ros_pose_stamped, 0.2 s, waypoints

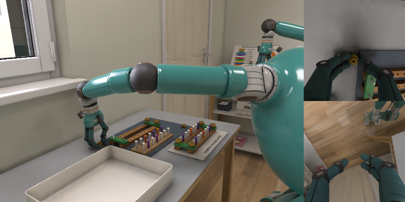R 347 -349 245, 0 0 -100, 0 100 0, 30, tips 0 -24 145, 12 23 147, -12 23 147. L 536 559 19, 5 -16 -99, 31 -93 17, 17, tips 0 18 145, 12 -17 146, -12 -17 146. Base. Camera -333 922 445, 78 -57 -27, -60 -80 -2
right_pose: {position: {x: 0.3469, y: -0.3486, z: 0.2452}, orientation: {x: 0.000, y: -1.000, z: 0.000, w: 0.000}}
right_gripper: {position: 0.0296}
right_thumb: {thumb_x: 0.0000, thumb_y: -0.0236, thumb_z: 0.1454}
right_index: {index_x: 0.0115, index_y: 0.0230, index_z: 0.1467}
right_middle: {middle_x: -0.0115, middle_y: 0.0230, middle_z: 0.1467}
left_pose: {position: {x: 0.5362, y: 0.5595, z: 0.0187}, orientation: {x: 0.983, y: 0.160, z: 0.013, w: 0.083}}
left_gripper: {position: 0.0173}
left_thumb: {thumb_x: 0.0000, thumb_y: 0.0177, thumb_z: 0.1450}
left_index: {index_x: 0.0115, index_y: -0.0167, index_z: 0.1461}
left_middle: {middle_x: -0.0115, middle_y: -0.0166, middle_z: 0.1460}
base: {forward: 0.0000, left: 0.0000, turn_left: 0.000}

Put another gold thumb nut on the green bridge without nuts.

right_pose: {position: {x: 0.3471, y: -0.3483, z: 0.2453}, orientation: {x: 0.000, y: -1.000, z: 0.000, w: 0.000}}
right_thumb: {thumb_x: 0.0000, thumb_y: -0.0236, thumb_z: 0.1452}
right_index: {index_x: 0.0115, index_y: 0.0229, index_z: 0.1462}
right_middle: {middle_x: -0.0115, middle_y: 0.0229, middle_z: 0.1462}
left_pose: {position: {x: 0.5362, y: 0.5596, z: 0.0173}, orientation: {x: 0.984, y: 0.160, z: 0.012, w: 0.082}}
left_gripper: {position: 0.0028}
left_thumb: {thumb_x: 0.0000, thumb_y: 0.0137, thumb_z: 0.1441}
left_index: {index_x: 0.0115, index_y: -0.0133, index_z: 0.1456}
left_middle: {middle_x: -0.0115, middle_y: -0.0142, middle_z: 0.1455}
